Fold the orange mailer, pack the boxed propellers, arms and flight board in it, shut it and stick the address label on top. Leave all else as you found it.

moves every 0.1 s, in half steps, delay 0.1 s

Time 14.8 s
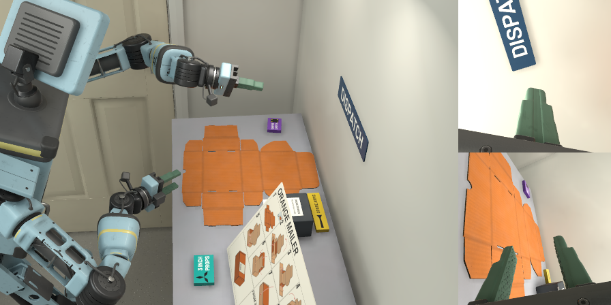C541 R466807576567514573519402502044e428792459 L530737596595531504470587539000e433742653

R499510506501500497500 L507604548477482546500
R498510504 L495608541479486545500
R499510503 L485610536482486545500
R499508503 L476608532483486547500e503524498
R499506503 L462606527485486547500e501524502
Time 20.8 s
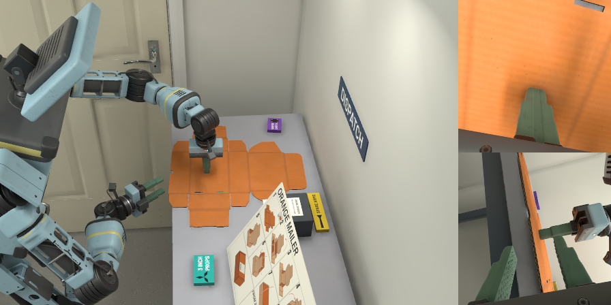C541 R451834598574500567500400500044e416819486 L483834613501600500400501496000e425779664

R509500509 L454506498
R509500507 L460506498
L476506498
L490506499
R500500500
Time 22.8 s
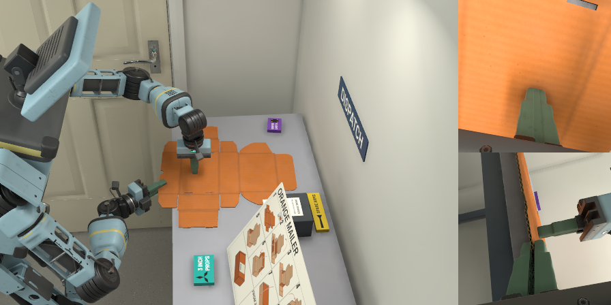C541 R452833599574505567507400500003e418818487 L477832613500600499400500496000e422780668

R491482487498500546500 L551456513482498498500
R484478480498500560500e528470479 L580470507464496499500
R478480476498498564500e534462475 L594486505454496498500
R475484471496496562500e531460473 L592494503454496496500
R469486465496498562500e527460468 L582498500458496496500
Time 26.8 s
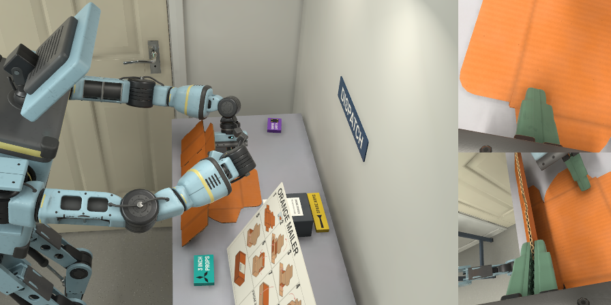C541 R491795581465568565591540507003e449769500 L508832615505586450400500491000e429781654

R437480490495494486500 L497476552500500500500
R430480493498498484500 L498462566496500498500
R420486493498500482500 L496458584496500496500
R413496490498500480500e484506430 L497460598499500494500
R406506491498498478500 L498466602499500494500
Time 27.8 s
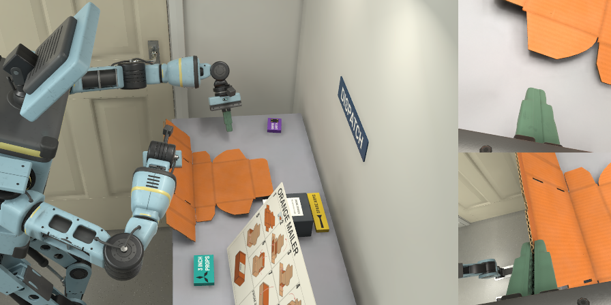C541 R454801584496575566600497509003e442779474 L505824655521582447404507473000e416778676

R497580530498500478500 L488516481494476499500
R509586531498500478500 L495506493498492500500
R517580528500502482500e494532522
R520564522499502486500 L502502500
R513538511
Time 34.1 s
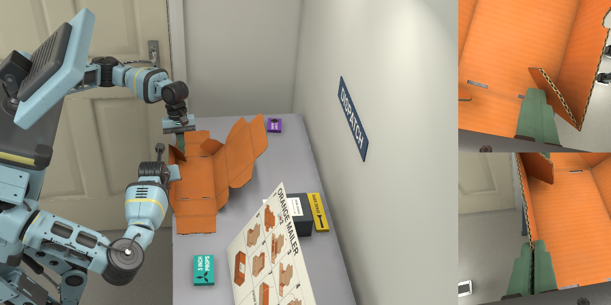C541 R457822593512573567597476508003e439789480 L463827625506594466401502487000e394782685

L495500489
L524490506
L543474512498500496500e523484490
L535448507495500487500
L512432501494500479500
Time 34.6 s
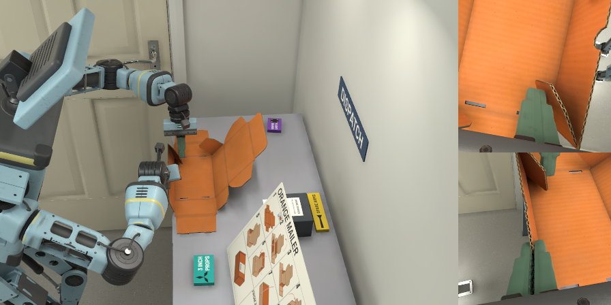C541 R457822593512573567597476509003e439789480 L467821624508593464401504490000e397779684

L468446497492500477500
L434468492490502479500
L427484491492502483500
L440490492493502487500
L468496495495502493500
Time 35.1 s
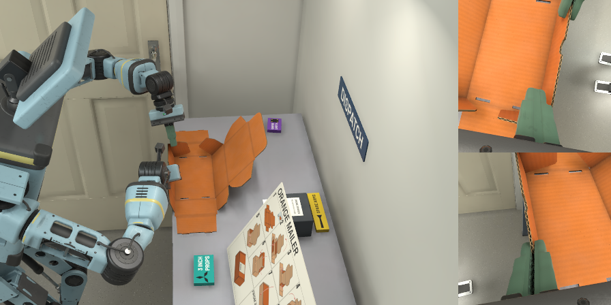C541 R457822593512573567597476509003e438789480 L454812622523588458403521490000e381775694

L490500499
hold
hold
L500500500500500500536
hold
hold
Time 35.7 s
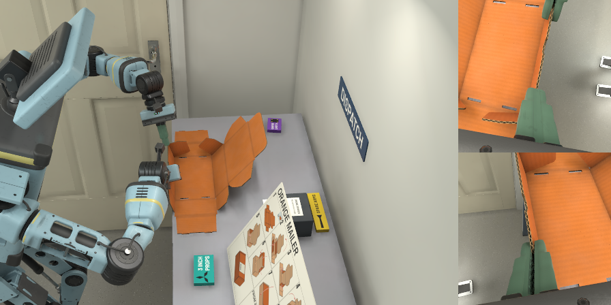C541 R457822593512573567597476509003e438789480 L452812622524587456403522491000e379775694

hold
hold
hold
hold
hold
L502502498
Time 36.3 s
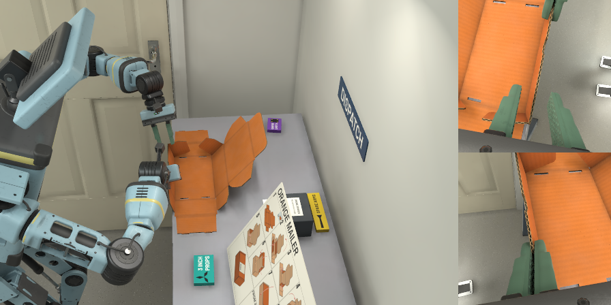C541 R457822593512573567597476509003e438789480 L452812622524587456403522491036e379775694

L505516492
L507532487
L508540481
L508542481
L508540483
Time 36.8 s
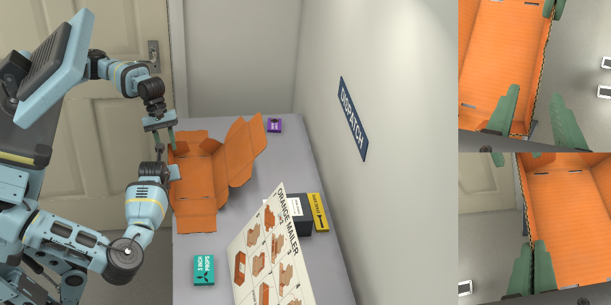C541 R457822593512573567597476509003e438789480 L453819618524587456403522491036e382779692

L507532485
L503520490
hold
hold
hold
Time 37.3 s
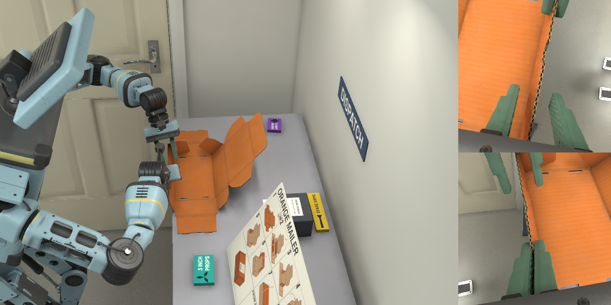C541 R457822593512573567597476509003e438789480 L454824616524587456403522490036e383782691

hold
hold
L502498500
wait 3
L500500500500500500464
hold
hold
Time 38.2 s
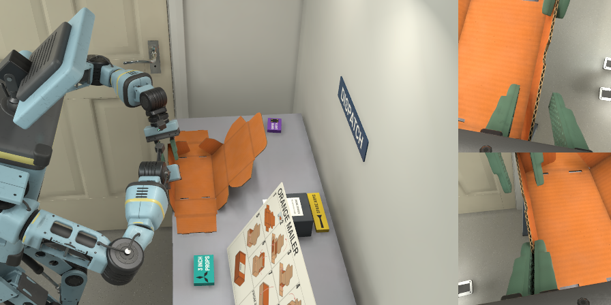C541 R457822593512573567597476509003e438789480 L455824616524587456403522490022e383782691

hold
hold
hold
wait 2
R500502500500500500511
hold
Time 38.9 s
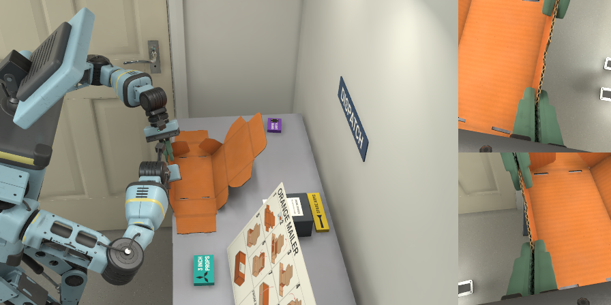C541 R457822593512573567597476509003e438789480 L455824616525587456403523490003e383782691

hold
hold
R499486490
R495464467
R489452445496502500500 L500500500
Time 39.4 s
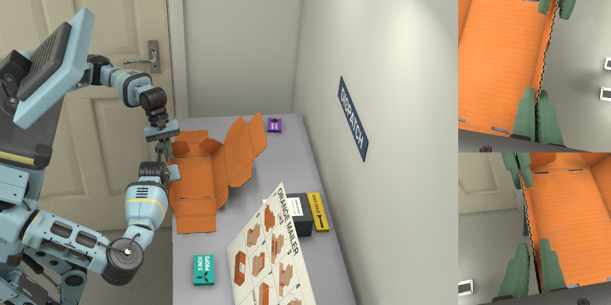C541 R457820591512573567597476509014e439787477 L455824616525587456403523491003e383782691

R479456428486506501500
R472476417476510502500
R470506415468514503500
R482542430469514505500
R504576458479510506500
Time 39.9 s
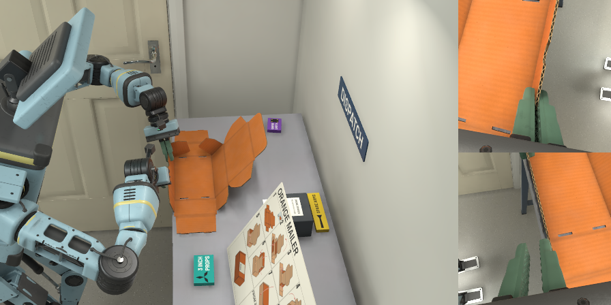C541 R450815570516584551598479505014e438781466 L455824616525587456403523490003e383782691

R532576485487506507500e496516504
R556546499491504507500
R571514515493502505500
R573498533491502507500
R559492554489500511500
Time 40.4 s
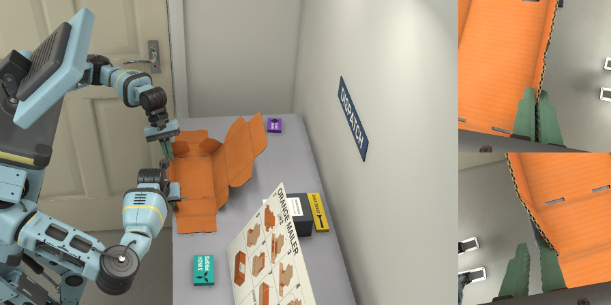C541 R463827569512590541599486502013e440781473 L455824616525587457403523490003e383782691

R535492572489498515500
R507496575491494515500
R480502564495490514500
R474504546499490510500
R484502521
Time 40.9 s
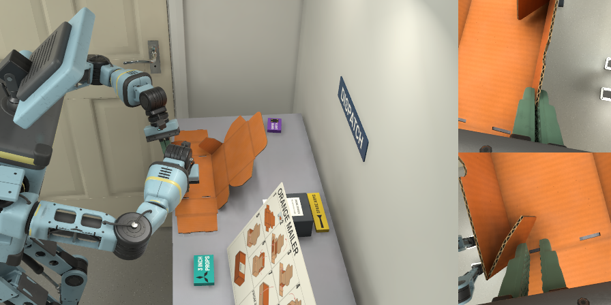C541 R467826586498594534600500508014e443779496 L455824616525587457403523490003e383782691

R514498499502502498500
R552492485505508494500
R573488467511514491500e503492466
R580488443517522490500e500498434
R575490425519522490500e494506417
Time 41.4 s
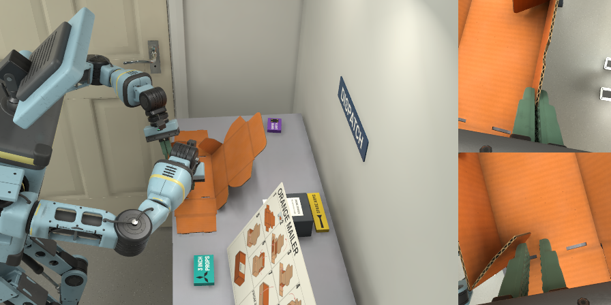C541 R477824583504592539600495501014e444778488 L455824616525587456403523490003e383782691

R568496416517520494500
R568502422516516496500
R575510433518512498500
R587518456520508496500
R595524491523504492500
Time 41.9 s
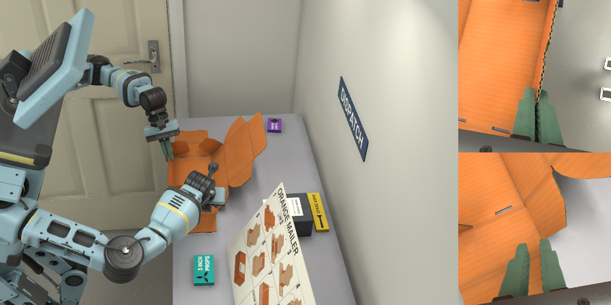C541 R498825562515583553598492484014e440782474 L455824616525587457403523490003e383782691

R578526523521500494500
R544524544513500495500
R502512544
R465492527498498500500
R445480511494496503500e499490468
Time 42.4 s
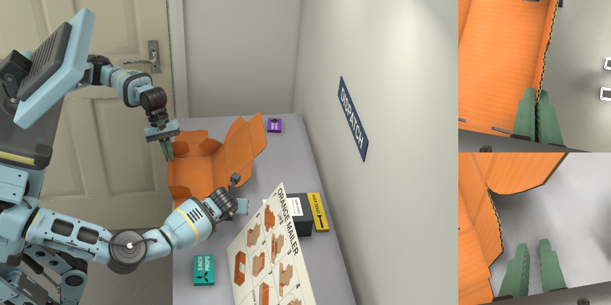C541 R508829569519576562598490483013e440786483 L455824616525587456403523491003e383782691

R433476506490496503500e501482464
R430478520484494504500e507478487
R432482542476490504500
R446490565468486501500
R466500579462482498500
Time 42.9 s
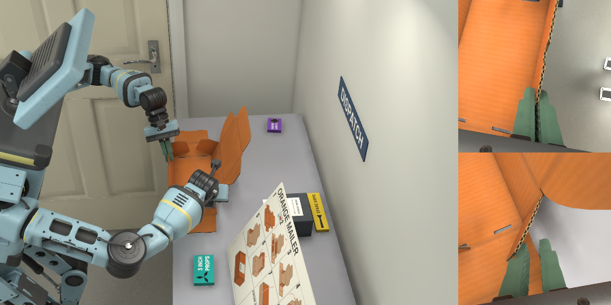C541 R492824575513585551599490491013e443779486 L455824616525587456403523490003e383782691

R489514579462480496500
R510526567470480495500
R516524548482484494500
R510512521
R494494499498498500500
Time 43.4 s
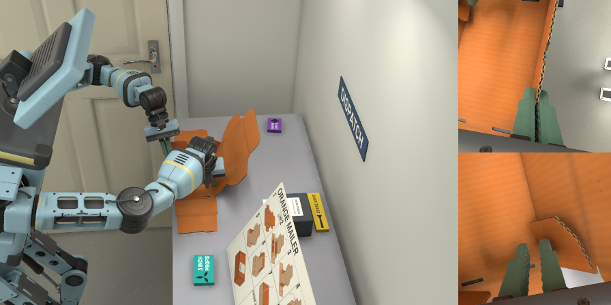C541 R491828592510595529599486509014e443773513 L455824616525587457403523490003e383782691

R475474488496500502500
R472452479490502503500
R487430473481502506500e510448501
R499424472479502510500e504440518
R504432476481502508500e500448524
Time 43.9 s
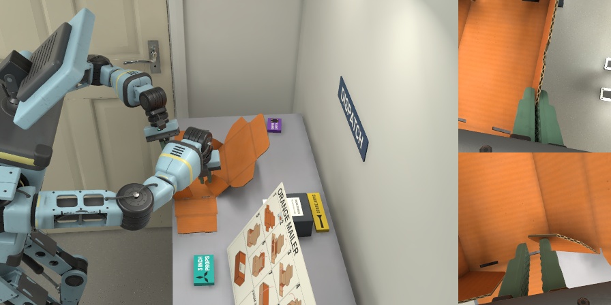C541 R487816587508598519599491510014e445764511 L455824616525587457403523490003e383782691

R503456484487500507500e498466518
R503480492494500503500
R500496498
hold
hold
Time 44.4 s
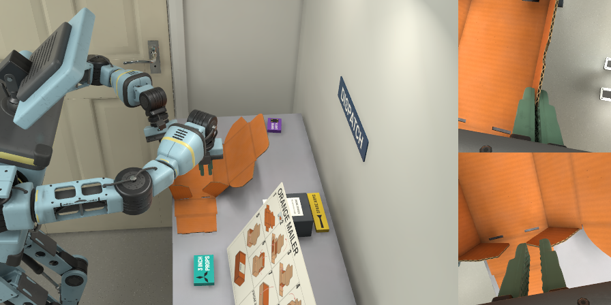C541 R488808584504599511599495510014e445759513 L455824616525587457403523490003e383782691

hold
R508510497496500502540 L502500500499500506500
R517516492492500503540 L504500500499500512500
R519520492490500503540 L506502501498502518500
R519520492490500503535 L506502501498500520500e527496488
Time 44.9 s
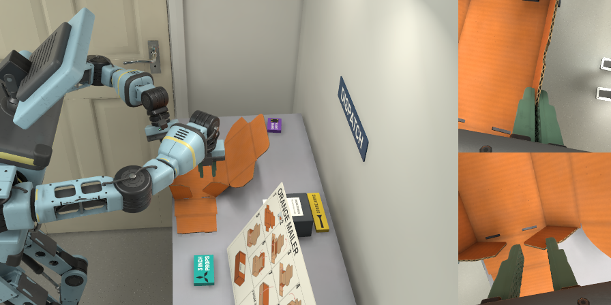C541 R490810583502600507599497510042e443760518 L455824616520588456402517490003e386782689

R515524493490500503500 L506500501498500520500
R509526495492500501500 L506500501498500518500
R494520495 L504500500499500516500
R480510496498500500500 L504500498499500512500
R470504495
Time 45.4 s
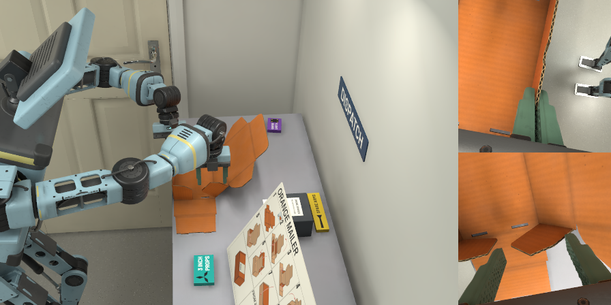C541 R491816582500600500599500510070e442761522 L457824616505589455400501491003e392782686

R464500497
R460500496 L500500500500500502500
R462504496
R466508497
R470510497
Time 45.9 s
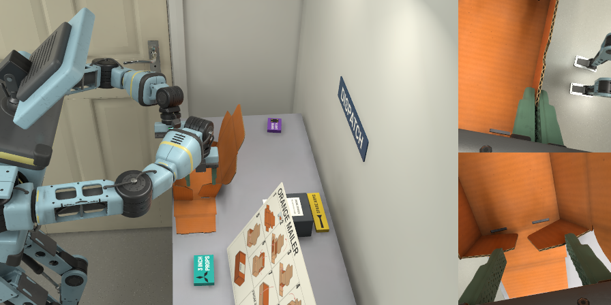C541 R482816581501600499599499510070e444764513 L457824616504589454400499491003e392782686

R480508498
hold
hold
hold
R494502499
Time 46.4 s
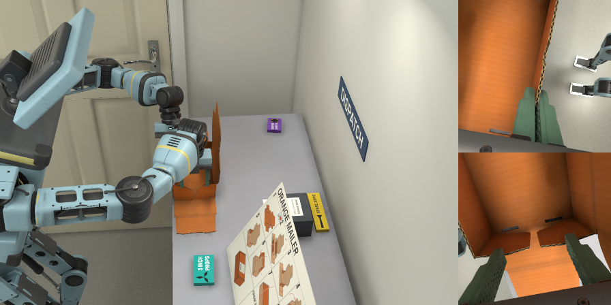C541 R478817580501600500599500510070e444765511 L457824616504589454400499491003e392782686

R490502499
hold
R498500500
hold
hold
L500500500500500500540
